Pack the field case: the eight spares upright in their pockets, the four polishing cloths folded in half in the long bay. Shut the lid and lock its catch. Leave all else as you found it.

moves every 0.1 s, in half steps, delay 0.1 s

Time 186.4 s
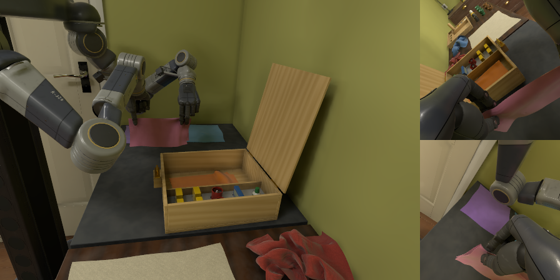C525 R436579459500600500483500599000t515538625i516552626m506545563r490543556l478541551e443560364 L480580464500600500483500599000t515466624i524452625m506452625r490457556l478459551e423575511

hold
R498500496
hold
hold
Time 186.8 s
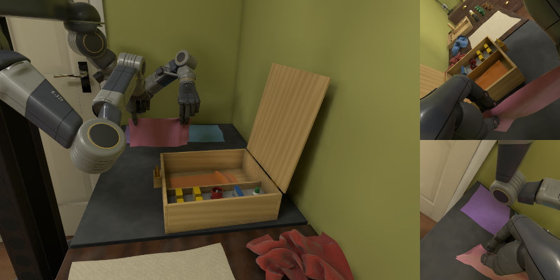C525 R436579459500600500483500599000t515538625i516552626m506545563r490543556l478541551e443560364 L480580464500600500483500599000t515466624i524452625m506452625r490457556l478459551e423575511

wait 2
R510496497 L510496497500498500500
R524492494500498500500 L525494496
R540490490 L541490492
R553486488e513480491 L552488491
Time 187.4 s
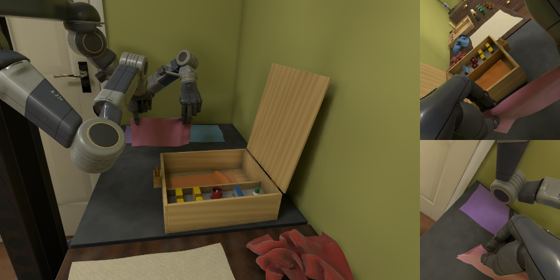C525 R439578458500600500482500598000t515538625i516552626m506545563r490543556l478541551e444559363 L483579464500600500483500598000t515466624i524452625m506452625r490457556l478459551e425574511

R557486488500498500500e516476492 L556486491502498499500
R558484490 L558486490
R555484489 L556486491499498498500
R555484489 L556486491
